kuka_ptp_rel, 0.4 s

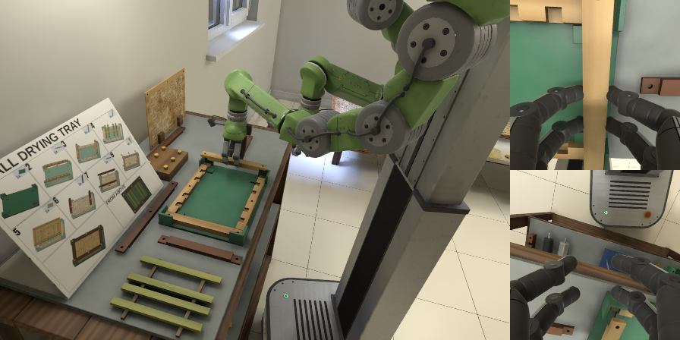R joints -5 -61 34 135 128 138 38, 193 -191 126, 0 0 -100, -7 100 0, 33, tips 18 -25 147, 18 24 147, -18 24 147, -18 -24 147. L joints -48 13 34 52 137 123 -98, 409 -168 75, 0 1 -100, -23 -97 -1, 17, tips 18 17 145, 18 -16 146, -18 -16 146, -18 17 146. Torso joints 801. Base. Camera 390 749 665, -5 -83 -56, -100 -1 10

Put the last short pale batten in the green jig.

R: PTP_REL {A1 0.30, A2 -0.05, A3 -0.05, A4 0.05, A5 0.12, A6 -0.12, A7 -0.20}
R: GRIP(32.9)
L: PTP_REL {A1 -0.58, A2 0.31, A3 -0.38, A4 -0.26, A5 0.24, A6 -0.47, A7 0.27}
L: GRIP(2.5)
